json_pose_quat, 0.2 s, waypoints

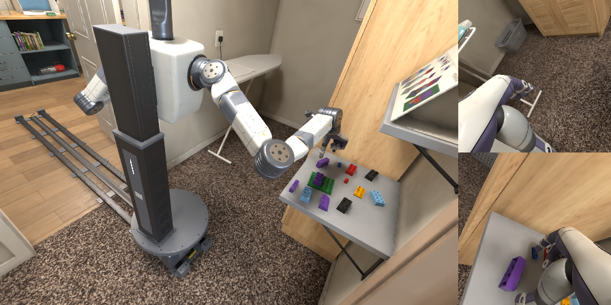R 350 -649 78, -5 -10 -99, 91 -42 0, 53, tips 15 1 125, 15 93 125, 6 44 74, -10 40 66, -21 39 59. L 320 300 -11, 0 0 -100, -77 64 0, 96, tips 15 12 123, 21 -106 124, 4 -106 125, -13 -107 122, -28 -104 102. Camera -552 -631 610, 71 37 -60, 53 -85 10
{"right": {"position": [0.350, -0.649, 0.078], "rotation": [0.029, 0.842, 0.537, -0.049], "gripper": 0.053, "thumb": [0.015, 0.001, 0.125], "index": [0.015, 0.093, 0.125], "middle": [0.006, 0.044, 0.074], "ring": [-0.010, 0.040, 0.066], "little": [-0.021, 0.039, 0.059]}, "left": {"position": [0.320, 0.300, -0.011], "rotation": [0.000, -0.423, 0.906, 0.000], "gripper": 0.096, "thumb": [0.015, 0.012, 0.123], "index": [0.021, -0.106, 0.124], "middle": [0.004, -0.106, 0.125], "ring": [-0.013, -0.107, 0.122], "little": [-0.028, -0.104, 0.102]}}

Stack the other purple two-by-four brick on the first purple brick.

{"right": {"position": [0.349, -0.652, 0.072], "rotation": [-0.115, 0.825, 0.523, 0.180], "thumb": [0.015, 0.000, 0.124], "index": [0.015, 0.094, 0.125], "middle": [0.006, 0.044, 0.073]}, "left": {"position": [0.319, 0.300, -0.011], "rotation": [0.000, -0.422, 0.907, 0.000]}}
